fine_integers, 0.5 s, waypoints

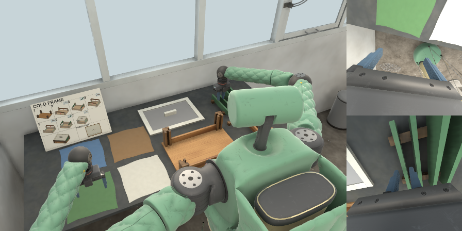R 920 -406 89, 0 0 -100, 0 -100 0, 27. L 395 569 232, 0 0 -100, 0 -100 0, 110. Base. Camera -419 497 1235, 72 -29 -63, -39 -92 -3
91978,-40584,8907,31411,-71,-36,2668,39488,56945,23199,31380,-51,-64,11000,0,0,0

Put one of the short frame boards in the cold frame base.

92005,-40619,3146,31396,-35,-16,2668,39508,56948,23268,31377,-53,-57,11000,-3,-3,-2
